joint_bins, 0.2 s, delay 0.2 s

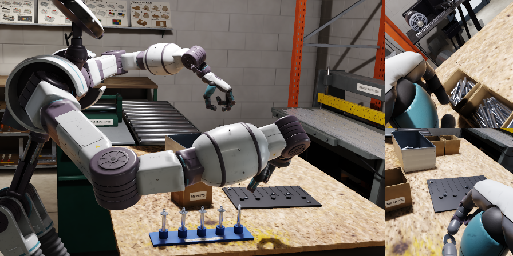R joints 81 55 -49 83 113 -92 -35, 676 -326 136, -40 15 -91, 36 93 0, 8, tips 24 37 133, 27 74 136, 9 56 79. L joints 128 84 -98 122 73 -68 41, 616 422 222, 0 0 -100, -100 0 0, 8, tips 24 -38 133, 26 -79 136, 9 -54 93. Torso joints 498. Base. Camera 482 -1726 615, 1 98 -21, 100 0 4

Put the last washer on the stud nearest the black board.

124 128 128 126 128 129 124 0 129 127 129 127 129 128 128 128 128 128 128 128 129 128 128 128 16 128 128 128 128 128 128 128 128 128 128 128 128 128
